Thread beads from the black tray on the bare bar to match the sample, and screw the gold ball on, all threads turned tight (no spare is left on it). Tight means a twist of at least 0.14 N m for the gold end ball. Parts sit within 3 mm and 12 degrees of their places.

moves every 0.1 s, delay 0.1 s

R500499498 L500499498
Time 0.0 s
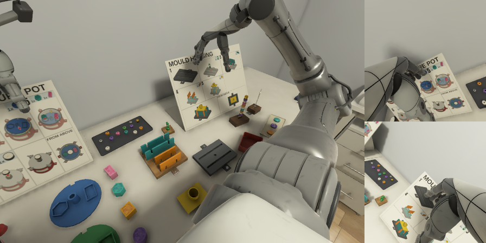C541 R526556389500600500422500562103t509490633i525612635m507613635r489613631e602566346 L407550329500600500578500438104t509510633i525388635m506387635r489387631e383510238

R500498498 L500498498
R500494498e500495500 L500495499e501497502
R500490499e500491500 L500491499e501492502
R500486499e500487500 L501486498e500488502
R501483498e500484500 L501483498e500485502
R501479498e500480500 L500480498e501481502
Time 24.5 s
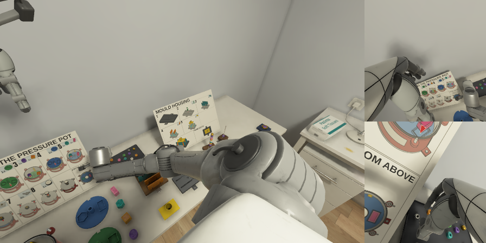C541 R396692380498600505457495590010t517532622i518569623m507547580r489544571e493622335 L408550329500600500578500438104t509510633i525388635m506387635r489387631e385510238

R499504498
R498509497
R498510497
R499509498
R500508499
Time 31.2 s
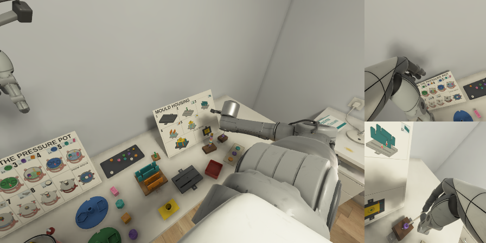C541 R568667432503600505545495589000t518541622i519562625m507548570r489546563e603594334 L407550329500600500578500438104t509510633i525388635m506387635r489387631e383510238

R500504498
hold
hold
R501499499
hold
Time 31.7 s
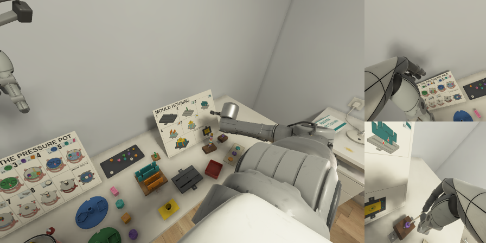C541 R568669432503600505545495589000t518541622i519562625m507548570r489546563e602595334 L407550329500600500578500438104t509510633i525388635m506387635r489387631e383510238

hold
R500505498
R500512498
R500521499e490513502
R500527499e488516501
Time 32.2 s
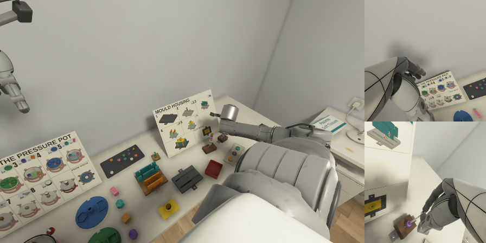C541 R568674432503600504545495589000t518541622i519562625m507548570r489546563e600598334 L407550329500600500578500438104t509510633i525388635m506387635r489387631e383510238

R500529499e486519500
R500528498t501507498i501493497r500500499e485520499
R500523498t501508497i501492496m500500499e487516499
R500516498t501506498i501494497
R500507498t500502499i500498499
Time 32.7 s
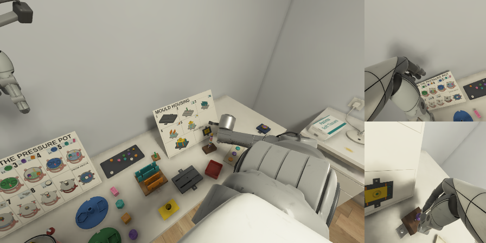C541 R568688432503600504545495589000t518541623i519562625m507548569r489546562e594606333 L407550329500600500578500438104t509510633i525388635m506387635r489387631e383510238

Rt500499500i500501500m500500501r500500501
Rm500500501
Rt500498500i500501500
Rt500498500i500502500
Rt500496500i500504500m500500501r500500501
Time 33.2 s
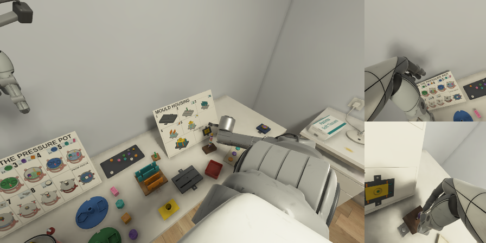C541 R568689432503600505545495589001t518539623i519563625m507548570r489546563e594607333 L407550329500600500578500438104t509510633i525388635m506387635r489387631e383510238

Rt499494500i499506500m500499505r500498504
Rt499494499i499505499m500500506r500498506
Rt499496500m500500506r500499505
Rm500499505r500499504
Rm500500502r500499503
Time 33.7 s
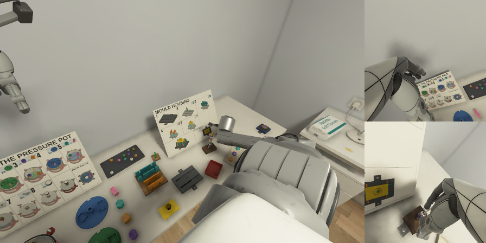C541 R568689432503600505545495589010t517532622i518570624m507548577r489544569e594607333 L407550329500600500578500438104t509510633i525388635m506387635r489387631e383510238

R500497499m500500502
R500489499m500500502
R500479499
R501466498500501500500
R500456497e516474505
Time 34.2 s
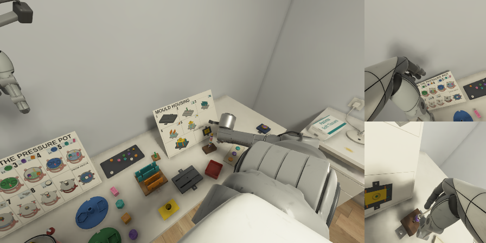C541 R568681432503600505545494589010t517532623i518570624m507547580r489543571e598603333 L407550329500600500578500438104t509510633i525388635m506387635r489387631e383510238

R497452495e516470505
R492453490
R480464479
R468476468499499500500
R461484464499497500500e502499499
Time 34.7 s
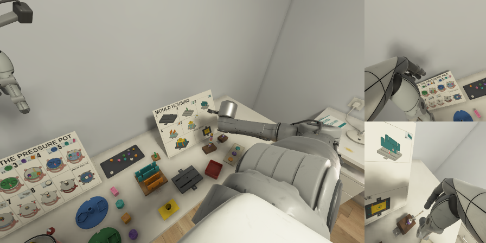C541 R560660424502600505545494589010t517532623i518570624m507547580r489543571e605592332 L407550329500600500578500438104t509510633i525388635m506387635r489387631e383511238

R458489465499496500500e498502502
R456492467499495500500e493506505
R454494468499494500500e488511507
R452496470499494500500e484514509
R451497472499494500500e480516511
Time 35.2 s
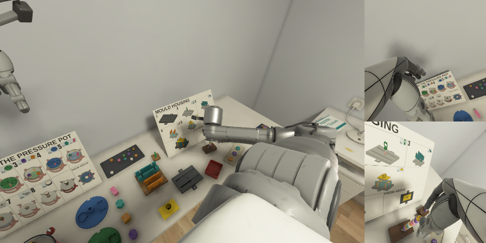C541 R536656407502600505537494593010t517532623i518570624m507547580r489543571e601596334 L407550329500600500578500438104t509510633i525388635m506387635r489387631e383510238

R450498475499493500500e476518513
R448500477499492500500e472520514
R447502480500492501500e468521514
R447503482500492501500e466520514
R448504484499492501500
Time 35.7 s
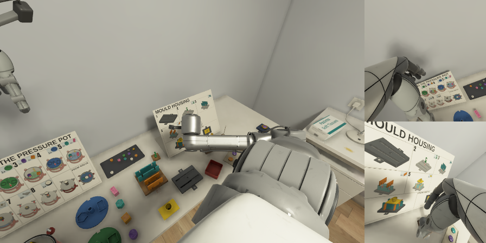C541 R508657396502600506524494597010t517532623i518570624m507547580r489543571e586606341 L407550329500600500578500438104t509510633i525388635m506387635r489387631e384510238

R447505487499492500500
R447506490500492500500
R447508492500492501500
R447510494500492501500e457514509
R447512496500492501500e456511509
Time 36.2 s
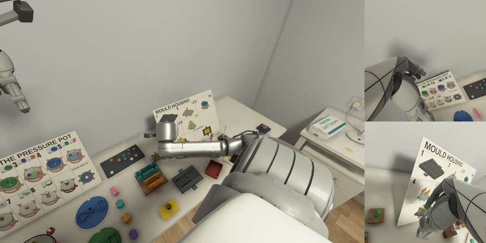C541 R479662391501600505509495599010t517532623i518570624m507547580r489543571e564616346 L408550329500600500578500438104t509510633i525388635m506387635r489387631e384510238

R448513499500493501500e455511507
R449515501500493501500e455510504
R450518503500493501500e455508502
R452521505500494501500e456506501
R454525507500495501500e456505499
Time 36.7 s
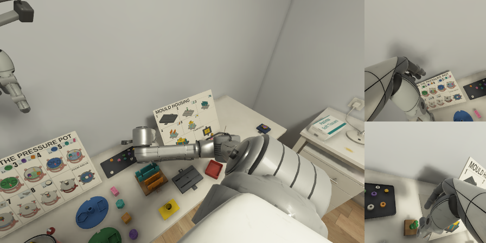C541 R449673393501600505495495600010t517532623i518570624m507547580r489543571e540621348 L408550329500600500578500438104t509510633i525388635m506387635r489387631e384510238

R457529509501495501500
R464534509501496501500
R473537508501497501500
R485531505
R495522502
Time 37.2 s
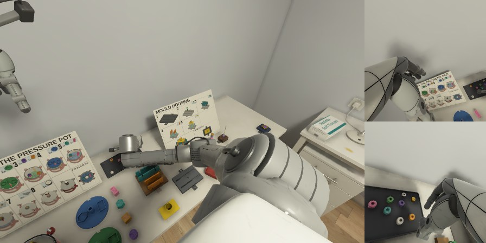C541 R434689397501600505490495599010t517532623i518570624m507547580r489543571e521624345 L408550329500600500578500438104t509510633i525388635m506387635r489387631e385510238

R500512500
hold
R502499499500500501500
hold
R501500499
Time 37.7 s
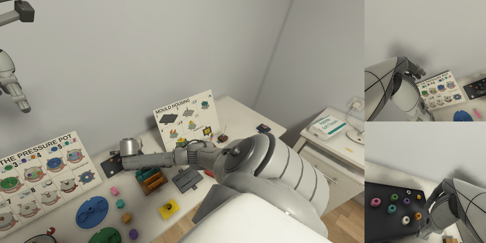C541 R433693398500600505490495599010t517532623i518570624m507547580r489543571e520625344 L408550329500600500578500438104t509510633i525388635m506387635r489387631e384510238

R499504499
R498508498
R498509498
R499509499e492499499
R500508499
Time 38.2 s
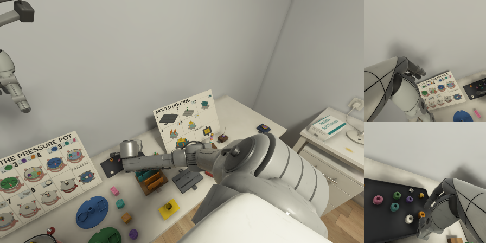C541 R433697398500600505490495599010t517532623i518570624m507547580r489543571e518625342 L408550329500600500578500438104t509510633i525388635m506387635r489387631e384510238

R501507499
hold
R500500498
Rt500501500i500498500
Rt501505500i501495500
hold
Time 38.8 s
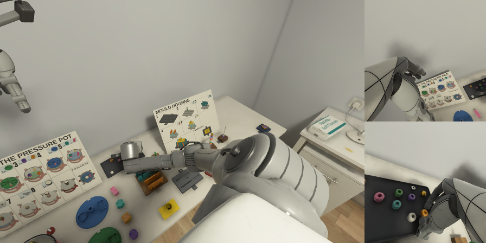C541 R432699398500600505490495599009t517533622i518569624m507547580r489543571e517626342 L408550329500600500578500438104t509510633i525388635m506387635r489387631e384510238

Ri501495500
Rt501504500i500495500
Rt500502500i500498499
Rt500505498i500495497m500500498r500501498
Rt501509497i502491496m500500496r500500497
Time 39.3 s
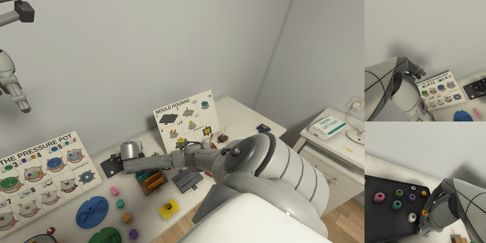C541 R432699398499600505490495599003t517536622i519565624m507547580r489543571e517626342 L408550329500600500578500438104t509510633i525388635m506387635r489387631e384510238

R501499498t501509497i502491496r500500497
R501494499t501509497m500500497r500500497
R501487499t500509497i501491496m500500497r500500497
R504478497t501509497m500500497r500500497
R510470495t500509497m500500497r500501497
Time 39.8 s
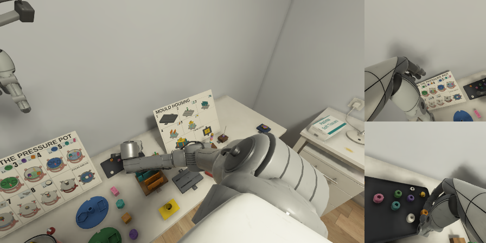C541 R433696398499600505490495599002t518537622i519564623m507547574r489544566e520625343 L408550329500600500578500438104t509510633i525388635m506387635r489387631e385510238

R520464493t501509497m500500497r500501497
R530461490500501500500t501509497m500500497r500501497e535493511
R539464489t501509497m500500497r500501497e540492510
R544468489500502499500t501509497m500501497e542492507
R547473491499503499500t500509497r500501499e542491504
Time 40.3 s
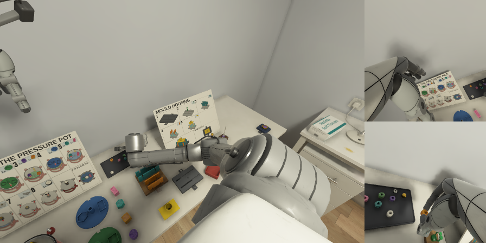C541 R448678394499600506491494599002t518537622i519564623m507547570r489545561e541622348 L408550329500600500578500438104t509510633i525388635m506387635r489387631e384510238

R548476493499503499500t500509497r500501499e543489502
R549478495500503499500t500509497m500501499e544487501
R551481496500503499500t500509497
R552483498499503499500t500509497
R553485501499503499500t500509497
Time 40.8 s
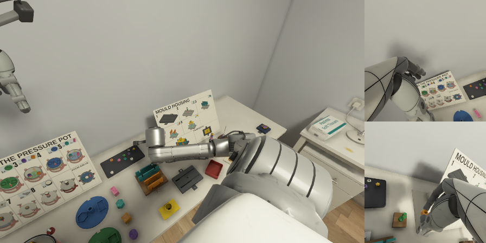C541 R474666391499600506497494600002t518537622i519564623m507549567r489546560e566615347 L408550329500600500578500438104t509510633i525388635m506387635r489387631e384510238

R553487504500504499500t500509497e544476496
R554488505500504500500t500509497
R553489507500504500500t500509497
R552491509500503499500t500509497
R552493512500503499500t500509497
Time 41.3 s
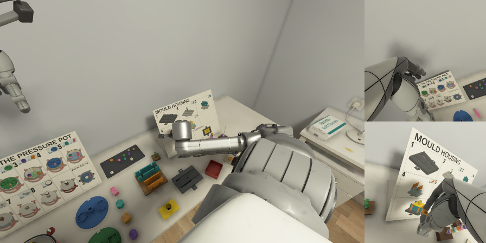C541 R502660395500600505503495600002t518537622i519564623m507549567r489546560e590601342 L408550329500600500578500438104t509510633i525388635m506387635r489387631e384510238

R551494514500504499500t500509497e533469491
R551495517500504499500t500509497e529469491
R550496519501504500500t500509497e525472489
R549497520501503500500t500509497
R548498522500503500500t500509497
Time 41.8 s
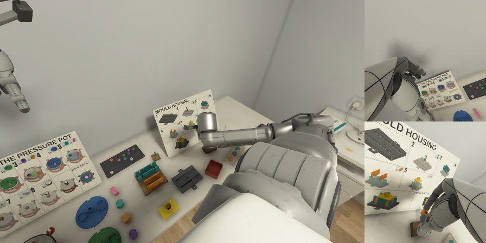C541 R530658404500600505510495599002t518537622i519564623m507549567r489546560e606584336 L407550329500600500578500438104t509510633i525388635m506387635r489387631e383510238

R547500525500503500500t500509497
R546501527501503499500t500509497e509486495
R544502529501503499500t500509497e505489499
R543504530t500509497e502493501
R540505531501502500500t500509497e498499503
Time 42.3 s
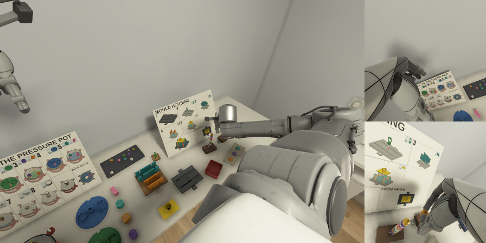C541 R554659420501600504514496599002t518537622i519564623m507549567r489546560e610576334 L407550329500600500578500438104t509510633i525388635m506387635r489387631e383510238

R535506530t500509497e495502505
R525507523t500509497e493505507
R515507515t500509497
R507504506t500509497
Rt500509497
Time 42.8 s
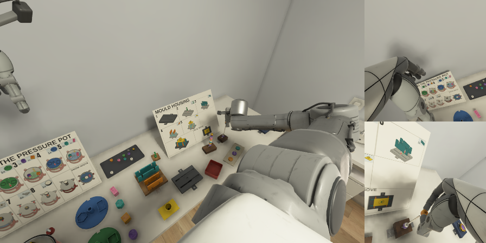C541 R568663433501600505516495599002t518537622i519564623m507549567r489546560e608577336 L407550329500600500578500438104t509510633i525388635m506387635r489387631e383510238

R500499498t500509497
Rt500509497
Rt500509497
R500504498t500509497
R499508498t500509497
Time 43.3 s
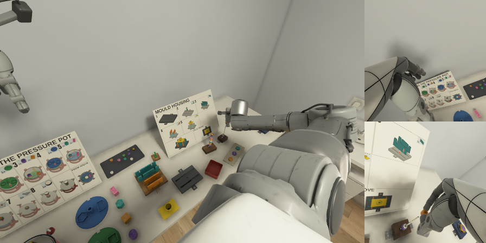C541 R569664433501600505516495599002t518537622i519564623m507549567r489546560e608579335 L407550329500600500578500438104t509510633i525388635m506387635r489387631e383510238

R499509499t500509497
R500508499t500509497
R500506498t500509497
R500504498t500509497
R500502499t500509497
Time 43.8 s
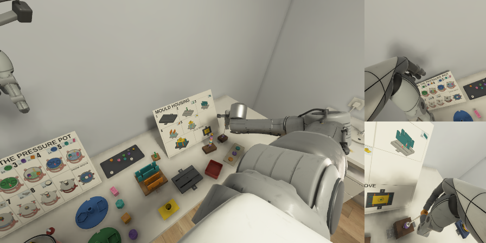C541 R568669433501600505516495599002t518537622i519564623m507549567r489546560e607583335 L407550329500600500578500438104t509510633i525388635m506387635r489387631e383510238

Rt500509497
Rt500509497
Rt500509497
Rt500509497
Rt500509497
R501498498t500509497
Rt499509497
R500498498t499509497
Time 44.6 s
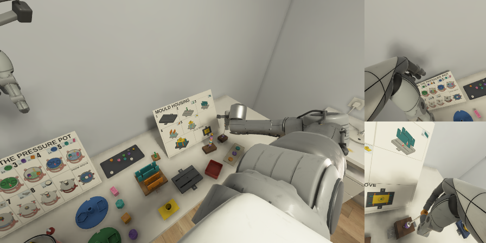C541 R568669433501600505516495599002t518537622i519564623m507549567r489546560e607583335 L407550329500600500578500438104t509510633i525388635m506387635r489387631e383510238

Rt499509497
R500498498t499509497
Rt499509497
R500504498t499509497
R500513499t499509497
R500523499t499509497
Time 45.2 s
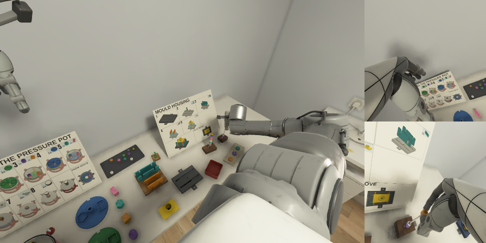C541 R568672433501600505516495599002t518537622i519564623m507549567r489546560e606586335 L407550329500600500578500438104t509510633i525388635m506387635r489387631e383510238

R500532498t499509497
R500532498t499509497
R500526498t499509497e487522500
R500516498t500505499i501496499
R500506498t500499500i500499500
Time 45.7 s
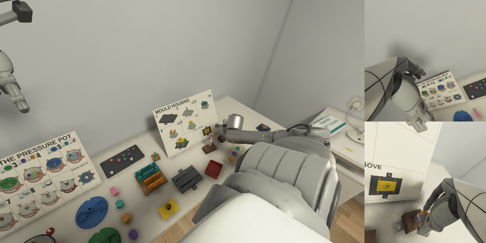C541 R568687432501600505516495599003t518537622i519564623m507549567r489546560e601598333 L407550329500600500578500438104t509510633i525388635m506387635r489387631e383510238

Ri500501500
hold
R501499499t500500499i500501499
Rt500499500
Rt500497500i500503500
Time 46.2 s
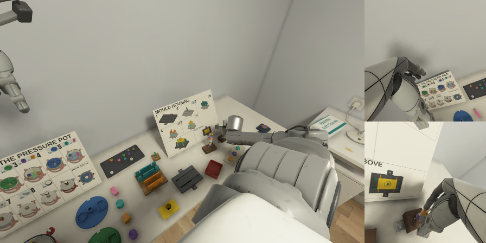C541 R568687433501600505516495599006t517535621i519566623m507549567r489546560e600598333 L407550329500600500578500438104t509510633i525388635m506387635r489387631e383510238

hold
R500493498m500499502r500499502
R500485498m500499506r500499505
R500473498m500499506r500499506
R500460499m500500507r500499506
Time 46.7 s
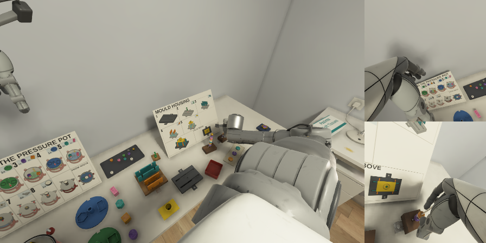C541 R568681432501600505516495599009t517533622i519569623m507548572r489545565e603594333 L407550329500600500578500438104t509510633i525388635m506387635r489387631e383510238

R498454496m500500506r500499505e514462506
R493454491m500499506r500499505e513461505
R483461482r500499503e510470502
R471473472499499500500e507484498
R462484466500497500500e503493499
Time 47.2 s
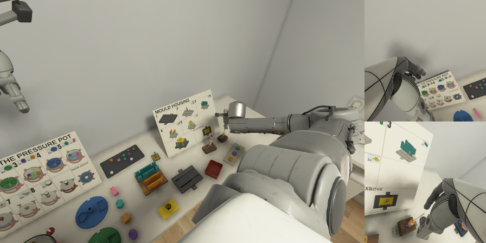C541 R561661426501600506515494599008t517533622i519569624m507547580r489543571e610578334 L407550329500600500578500438104t509510633i525388635m506387635r489387631e383510238

R458490465500494500500e500500500
R456493467499491500500e497503503
R455495469499490500500e494505506
R453497471499489500500e491506509
R452499472499487500500e489509510
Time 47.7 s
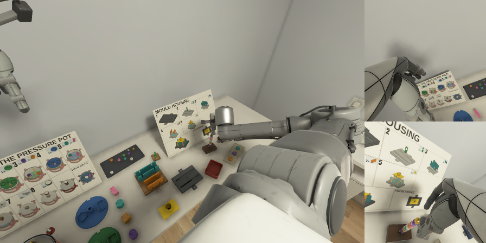C541 R537657409501600506500494600008t517533622i519569624m507547580r489543571e609579335 L407550329500600500578500438104t509510633i525388635m506387635r489387631e383510238

R451499473499486501500e486512511
R450500475499486501500e484515512
R450502478500486501500e480517514
R449504480500485501500
R449504481499484501500
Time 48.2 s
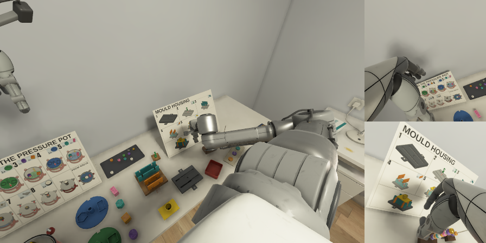C541 R510659397499600506474494596008t517533622i519569624m507547580r489543571e600588341 L407550329500600500578500438104t509510633i525388635m506387635r489387631e384510238

R448505483499484500500
R447506485500484500500
R447507487500484501500
R448509488499484501500
R448510490499484501500e463516515
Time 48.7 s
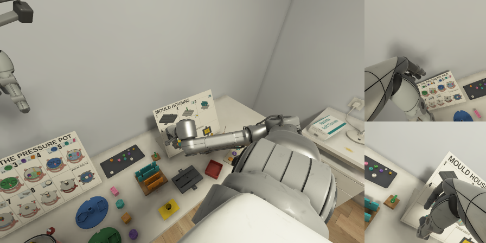C541 R482663389498600505447495584008t517533622i519569624m507547580r489543571e583599348 L408550329500600500578500438104t509510633i525388635m506387635r489387631e384510238

R447510493500484501500e461515515
R447511495500485501500e459516513
R447513496500486501500e457516511
R448514498500486501500
R449516501500487501500
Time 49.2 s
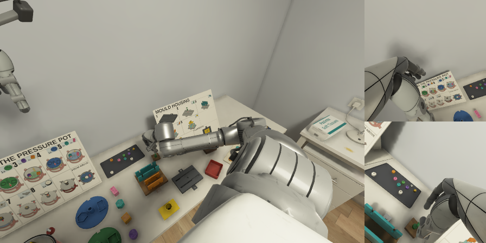C541 R454670387497600504425495566008t517533622i519569624m507547580r489543571e561607355 L408550329500600500578500438104t509510633i525388635m506387635r489387631e384510238

R449517503500488501500
R450519504500489501500
R451521506500490501500
R454524507500492501500
R459528508501494501500
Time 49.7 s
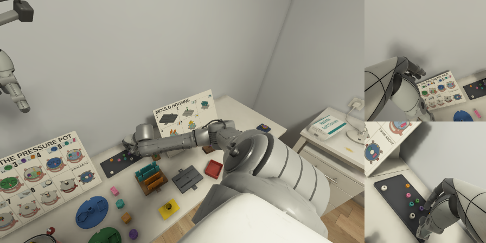C541 R427682390496600502414496550008t517533622i519569624m507547580r489543571e535612357 L408550329500600500578500438104t509510633i525388635m506387635r489387631e384510238

R469527507501496501500
R482522504
R493514502
R499506499
hold
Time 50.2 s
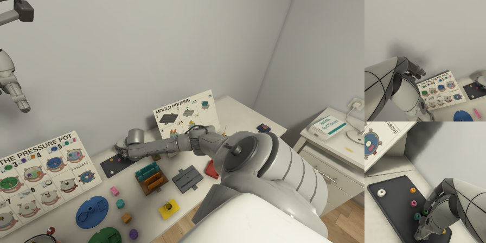C541 R418692393496600502412495547008t517533622i519569624m507547580r489543571e523615353 L408550329500600500578500438104t509510633i525388635m506387635r489387631e385510238

hold
hold
hold
R500499499
R500499499
R500499499
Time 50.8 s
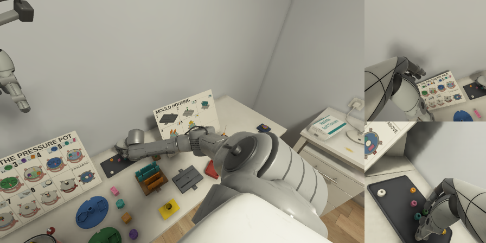C541 R418693393496600503412495547008t517533622i519569624m507547580r489543571e522615353 L408550329500600500578500438104t509510633i525388635m506387635r489387631e384510238

hold
hold
R500504497
R500509496
R500510496
R501509497
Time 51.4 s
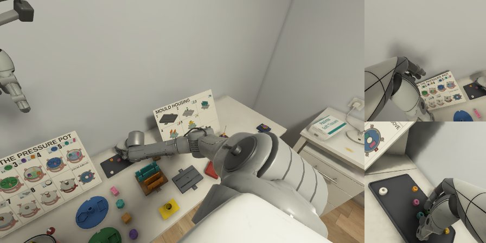C541 R418696392496600503412495547008t517533622i519569624m507547580r489543571e521617351 L408550329500600500578500438104t509510633i525388635m506387635r489387631e384510238

R501508498
R501506498
R500503499
hold
Rt500499501i499501500
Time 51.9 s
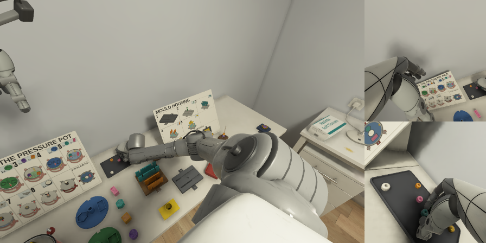C541 R417699392496600503412495547008t517533621i519568623m507547580r489543571e520618350 L408550329500600500578500438104t509510633i525388635m506387635r489387631e384510238

Rt500500501i500499501
Rt500503501i500496501
Rt501504500
Rt501505500i501494499
Rt501505500i501494499
Rt500501500i500496499
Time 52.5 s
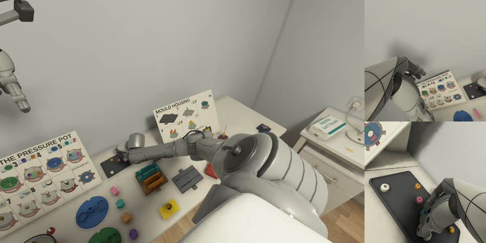C541 R417699392495600503412495547003t517536622i519566624m507547580r489543571e520618350 L408550329500600500578500438104t509510633i525388635m506387635r489387631e385510238

Rt500503499i500496498
Rt500506497i501492496m500500497r500500497
R502500498t501510496i502490495
R501495498t501509497m500500496r500500497
R502487498t500507498i501493497m500500497r500500497e502492506
